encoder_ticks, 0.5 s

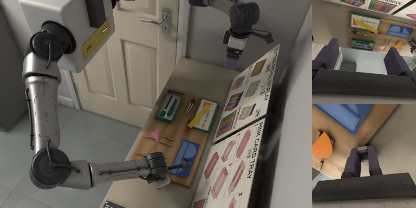R joints 53 57 -80 96 80 -61 -8, 474 -303 22, 1 28 -96, 70 -69 -19, 18. L joints 88 19 -73 76 84 -105 56, 606 84 350, 0 0 -100, 0 -100 0, 94. Torso joints 404. Base. Camera 663 -805 1048, -25 61 -75, 93 37 -1
2646,2694,1136,3143,2962,1358,1955,18,3052,2263,1216,2911,3007,849,2684,94,404,0,0,2048

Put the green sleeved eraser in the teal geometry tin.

2677,2699,1143,3229,2939,1305,1995,16,3052,2264,1216,2911,3007,849,2684,94,404,0,0,2048
